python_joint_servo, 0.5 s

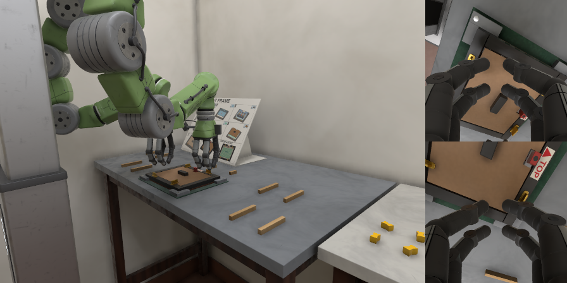R joints -25 -27 49 86 127 139 126, 370 -61 916, -1 0 -100, 91 42 -1, 15, tips 18 -16 146, 18 15 147, -18 15 146, -18 -15 147. L joints -28 -29 25 117 119 149 -7, 289 89 917, 0 0 -100, 89 45 0, 15, tips 19 15 146, 18 -16 147, -18 -15 146, -18 15 146. Torso joints 813. Base. Camera -193 -743 1167, 64 74 -19, 75 -66 -2
right.servo_j([-0.430, -0.466, 0.857, 1.496, 2.217, 2.434, 2.207])
right.gripper.move(0.015)
right.move_thumb(0.018, -0.016, 0.146)
right.move_index(0.018, 0.015, 0.147)
right.move_middle(-0.018, 0.015, 0.146)
right.move_ring(-0.018, -0.015, 0.147)
left.servo_j([-0.483, -0.514, 0.439, 2.048, 2.080, 2.596, -0.114])
left.gripper.move(0.015)
left.move_thumb(0.019, 0.015, 0.146)
left.move_index(0.018, -0.016, 0.147)
left.move_middle(-0.018, -0.015, 0.146)
left.move_ring(-0.018, 0.015, 0.146)
torso.move(0.813)
base.move(0.000, 0.000, 0.000)

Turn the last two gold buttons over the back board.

right.servo_j([-0.420, -0.313, 0.768, 1.422, 2.235, 2.399, 2.402])
right.move_thumb(0.018, -0.015, 0.146)
right.move_index(0.018, 0.015, 0.146)
left.servo_j([-0.682, -0.545, 0.390, 2.096, 2.132, 2.528, -0.074])
left.move_index(0.018, -0.016, 0.146)
left.move_ring(-0.018, 0.014, 0.146)
